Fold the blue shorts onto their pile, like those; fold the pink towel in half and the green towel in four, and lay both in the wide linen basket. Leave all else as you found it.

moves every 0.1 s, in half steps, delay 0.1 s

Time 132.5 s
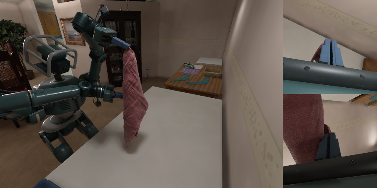C526 R479583408590535525473500596003e373555345 L484517394589542482480500402003e427537465

hold
hold
hold
hold
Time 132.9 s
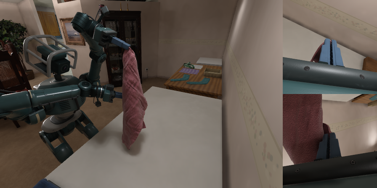C526 R479583408590535525473500596003e373555345 L484517394589542482480500402003e427537465

hold
hold
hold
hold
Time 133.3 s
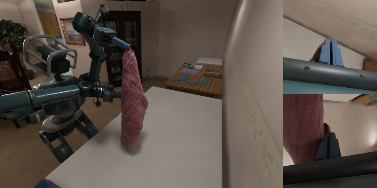C526 R479583408590535525473500596003e373555345 L484517394589542482480500402003e427537465

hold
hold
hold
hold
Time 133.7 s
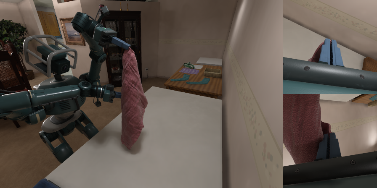C526 R479583408590535525473500596003e373555345 L484517394589542482480500402003e427537465

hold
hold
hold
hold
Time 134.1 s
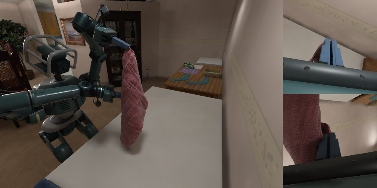C526 R479583408590535525473500596003e373555345 L484517394589542482480500402003e427537465

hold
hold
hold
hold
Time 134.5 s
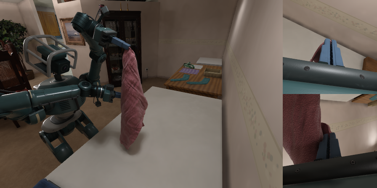C526 R479583408590535525473500596003e373555345 L484517394589542482480500402003e427537465

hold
R495498503498498499500 L503500503500498500500
R490496507494498500500 L505502504
R485496510491498502500 L507506504e502496507
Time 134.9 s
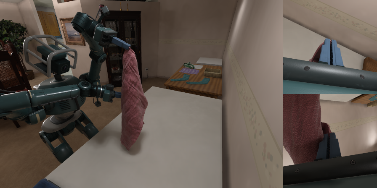C526 R478582408590535525472502596003e372555345 L485517395589542482481500402003e428537465

R482496512489498503500 L509506507e504494509
R482494512489496503500 L509504507499498502500e505498505
R480492511489496503500 L509506507e506500502
R479492509487496503500e482472514 L509506505e507502504
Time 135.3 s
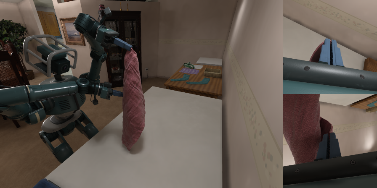C526 R474581410589538525470508595003e371551347 L486518396589543483481500402003e428536467

R477492506487496503500e479472515 L510506507500498500500e507502504
R481490503487496503500 L512506508e507500504
R482490497484496504500 L512508508501498502500e507502504
R482488491484496504500 L512508508501498502500
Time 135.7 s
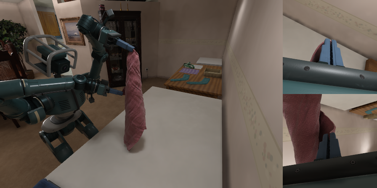C526 R470580411588542523467517593003e366546349 L489519397589543484482500402003e430536468

R481484486484496504500 L510506507
R479484479484496504500 L510506507500496500500
R475482476484496504500 L512508508
R472482473484496504500 L512508508
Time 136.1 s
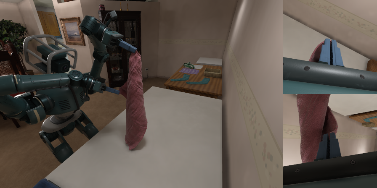C526 R466576408586548521464526589003e361543350 L491521399589544486484500401003e431537469

R470480473484494504500 L512508510499498502500
R470480473484494504500 L512508510
R473478472482496503500e469498491 L512508508499498502500
R478478467482496503500e473500492 L512508508
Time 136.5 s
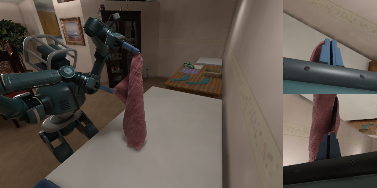C526 R459572401583553518459537583003e353543346 L494523401588545487485500401003e434538471

R484478462484496504500 L512508508502496501500
R490480456484496504500 L512508508
R496478449484496504500 L510506507499498502500
R503478447484496504500 L512506508499498502500
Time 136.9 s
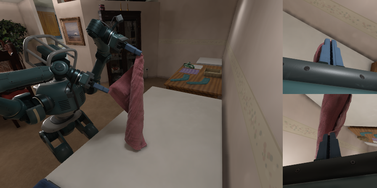C526 R456567392581557514455545577003e349545343 L497525402588546489487500401003e435538472

R507476446484496504500 L512508508
R511476447484496504500 L512508508500498500500
R516476450484496504500 L512506508499498502500
R518476457485496502500 L510508507499498502500
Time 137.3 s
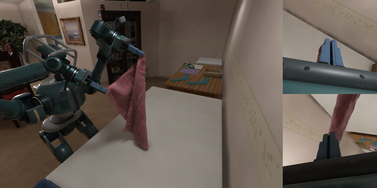C526 R458562381579560510451552570003e350547342 L500526404588547490488500401003e437539472

R522476460487496503500 L510508507
R525474461487496503500 L510506507500498500500
R528474460485496502500 L510506507501496502500
R526474460485496502500e523492515 L510506507
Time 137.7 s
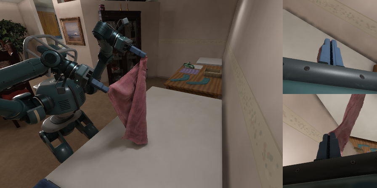C526 R463557374578562507449557564003e353547343 L502527405588547490489500401003e438539473

R525474461487496503500 L510508507
R525472463487496503500 L510506507500498500500
R526476466487498503500 L510506507
R523476469487498503500 L509506505499498502500
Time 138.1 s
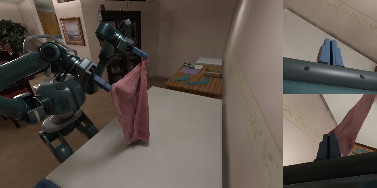C526 R468552366576565503445562556003e359546345 L504529407587548492491500400003e439540474

R523476471487496503500 L510506507
R524478475487496503500 L510506507
R525478478487498503500 L509506507500498500500
R526478482487498503500 L509506507
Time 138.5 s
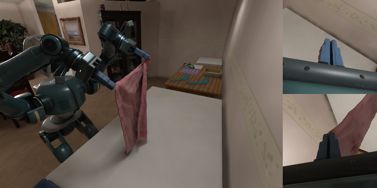C526 R473547360575566499442566549003e365545349 L506530408587549492491500400003e440541474

R525480484489496503500 L509506507
R525482486489496501500 L509506507500498500500
R524480488489498501500 L509504507
R524480490489498501500 L507504504501498502500
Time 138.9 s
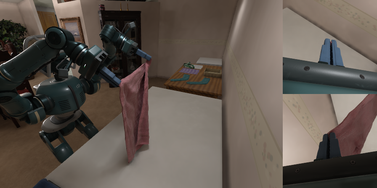C526 R479543356573568495440568541003e375544357 L508532409587549494493500400003e442542476

R523482494491498502500 L507504504
R521486493491498502500 L507504504
R518486495492498500500 L507504504500498500500
R516488496494498500500 L505504504
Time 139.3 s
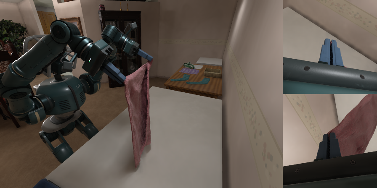C526 R483540355573568492438570536003e380544363 L509532410586550494493500400003e442542475

R514490496496500501500 L503504503
R509494496496500501500
hold
hold
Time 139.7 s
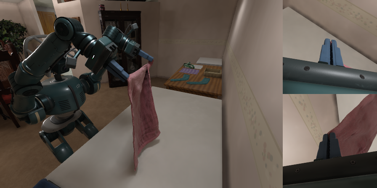C526 R486538354572568490437571533003e386545370 L510533411586550495494500400003e442542476

hold
hold
hold
hold
